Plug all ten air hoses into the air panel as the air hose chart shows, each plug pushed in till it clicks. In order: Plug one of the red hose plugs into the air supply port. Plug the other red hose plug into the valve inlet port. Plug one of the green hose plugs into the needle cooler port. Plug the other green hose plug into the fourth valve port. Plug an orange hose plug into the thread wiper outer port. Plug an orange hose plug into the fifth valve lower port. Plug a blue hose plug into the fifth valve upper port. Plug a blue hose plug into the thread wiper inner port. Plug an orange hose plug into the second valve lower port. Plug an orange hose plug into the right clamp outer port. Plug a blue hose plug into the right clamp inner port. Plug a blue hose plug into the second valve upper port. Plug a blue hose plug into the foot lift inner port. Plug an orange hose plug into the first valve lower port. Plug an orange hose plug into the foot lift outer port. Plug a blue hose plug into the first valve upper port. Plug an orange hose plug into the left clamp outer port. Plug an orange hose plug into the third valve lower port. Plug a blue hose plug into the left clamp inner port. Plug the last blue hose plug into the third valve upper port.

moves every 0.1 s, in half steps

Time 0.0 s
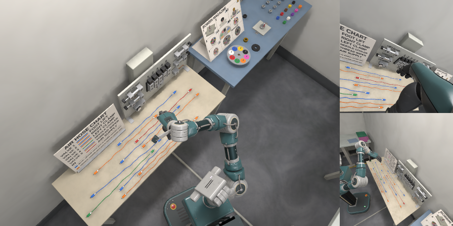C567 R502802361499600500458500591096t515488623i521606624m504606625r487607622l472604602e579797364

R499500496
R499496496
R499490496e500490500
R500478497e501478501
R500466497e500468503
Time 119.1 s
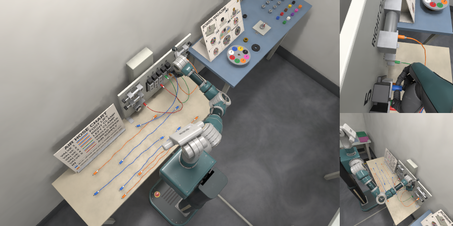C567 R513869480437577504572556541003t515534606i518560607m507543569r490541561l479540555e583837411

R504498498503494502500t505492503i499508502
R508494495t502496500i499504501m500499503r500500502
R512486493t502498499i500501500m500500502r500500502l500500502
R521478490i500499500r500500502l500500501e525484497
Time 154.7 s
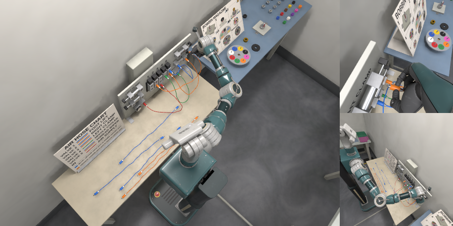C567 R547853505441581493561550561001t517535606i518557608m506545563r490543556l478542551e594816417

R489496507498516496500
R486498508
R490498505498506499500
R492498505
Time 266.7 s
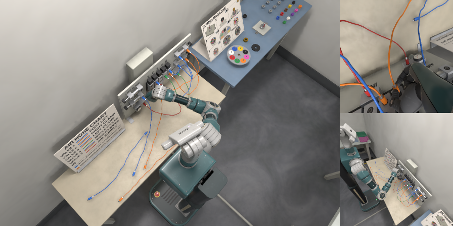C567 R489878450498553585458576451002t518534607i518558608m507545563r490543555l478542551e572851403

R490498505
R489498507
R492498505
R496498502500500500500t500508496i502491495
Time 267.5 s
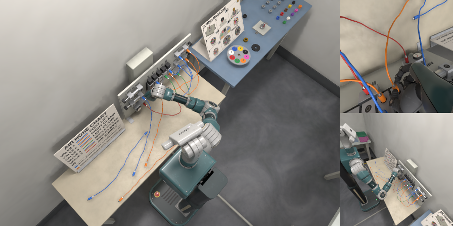C567 R488878452497554584459576450002t518534607i521557607m507545563r490543555l478542551e570851404

R494498501
R490496505500498500500
R487494509t501520488
R488494511500500500500
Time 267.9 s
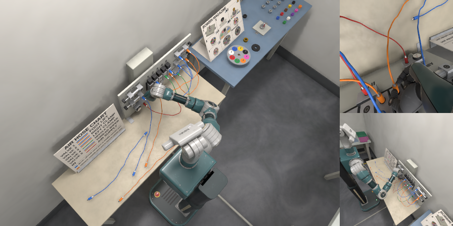C567 R487878452497554584459576449002t521534607i519557607m507545563r490543555l478542551e569851405

R488496511500500500500
hold
R493496507
hold
hold
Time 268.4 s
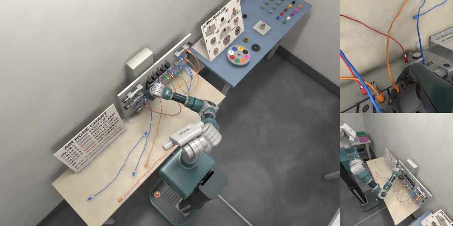C567 R486878453497555584460576449002t521534607i519557607m507545563r490543555l478542551e568851405

hold
R495496504t498510495i502490495
R496496502t499500500i500499500
R499498502502502501500t500499500i500501500
R500498500t500498500i500502500
R504500498502502501500t501497501i500503500
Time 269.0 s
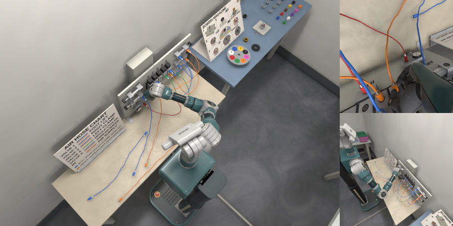C567 R485878453497554584459576449004t521533607i519558607m507545563r490543555l478542551e568851405

R504498493t500496501i499503500
R505496489t499495501i499505500m500499504r500498504l500499503
R504492483t497498499m500499506r500499503
R507486471r500498507l501498506
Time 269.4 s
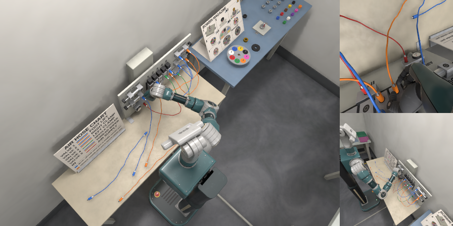C567 R486878452497554584459576450010t520528608i518563607m507544566r490541558l478541553e570851405

R511480460499502502500m500500506r500499504l500499503
R524476454491506504500t499501499i500501500m500500506
R540476452482510505500r500500502l500500502e531502489
R558482449468516510500r500500502e543504480
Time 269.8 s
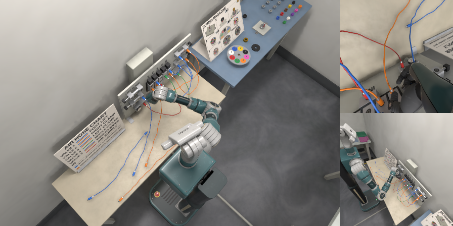C567 R491873443499559581455572447010t518529607i518564608m507544573r490541562l478540556e574851403

R568492446458524514500
R559502429452530512500r500500502l500500502
R537512408450534511500r500500502
R504524389451536509500
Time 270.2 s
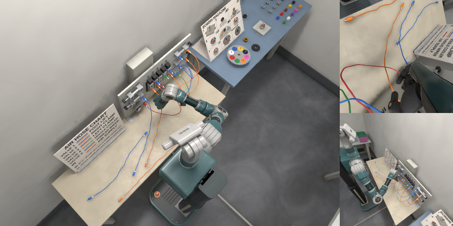C567 R503874428506581558438548438010t518529606i518565608m507544574r490540565l478540559e582854396

R477532379452538508500l501499501e489536458
R460534376455540507500e478538456
R454536378456540505500e470546443
R451536379459542505500e465554424
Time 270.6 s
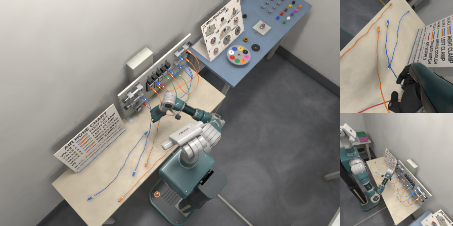C567 R497882403513596526420526446010t518529606i518565608m507544574r490540566l479539560e578863386

R449536378461544506500e467550410
R449536378462546507500e474546399
R449538378462548507500e481540388
R451538379464548505500e487530378
